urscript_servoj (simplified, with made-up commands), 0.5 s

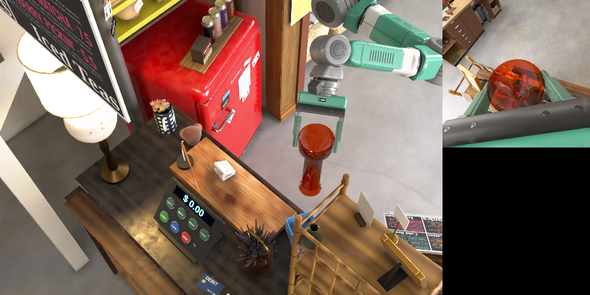R joints 9 92 60 122 -61 -89 121, 224 -491 1685, 32 -72 -62, -91 -41 0, 83. Torso joints 570. Base. Camera 541 -1153 2783, -38 40 -83, 80 60 -7
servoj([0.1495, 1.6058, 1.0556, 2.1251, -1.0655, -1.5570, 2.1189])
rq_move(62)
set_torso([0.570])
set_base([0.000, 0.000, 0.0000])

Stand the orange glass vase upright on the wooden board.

servoj([0.2519, 1.5701, 1.1759, 2.3939, -0.9685, -1.6324, 1.8612])
rq_move(104)
set_base([0.000, 0.000, -0.0001])
